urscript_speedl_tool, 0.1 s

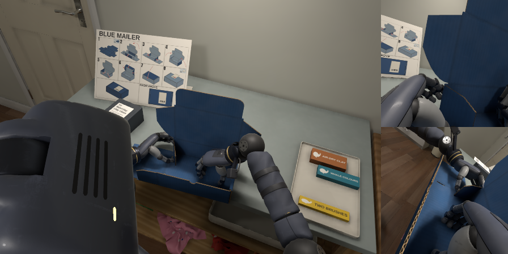R 78 784 567, -2 100 -3, -89 0 45, 51, tips 15 12 124, 21 79 125, 4 77 124, -12 81 122, -27 83 109. L -50 769 683, 87 48 6, -18 42 -89, 59, tips 14 -7 121, 21 -80 126, 4 -80 126, -13 -81 122, -27 -83 109. Base. Camera 1601, 1 69 72, 100 -1 0

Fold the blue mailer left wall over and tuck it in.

speedl(in_tool([0.000, 0.000, 0.000, 0.00, 0.00, 0.00]), a=5) # right
rq_move(115) # right
set_thumb([0.000, 0.000, 0.000]) # right
set_index([0.000, 0.000, 0.000]) # right
set_middle([0.000, 0.000, 0.000]) # right
set_ring([0.000, 0.000, 0.000]) # right
set_little([0.000, 0.000, 0.000]) # right
speedl(in_tool([0.028, -0.047, -0.143, -0.03, 0.06, -0.14]), a=5) # left
rq_move(92) # left
set_thumb([0.016, -0.010, 0.017]) # left
set_index([0.000, 0.000, 0.000]) # left
set_middle([0.000, 0.000, 0.000]) # left
set_ring([0.000, 0.000, 0.000]) # left
set_little([0.000, 0.000, 0.000]) # left
set_base([0.000, 0.000, 0.00])
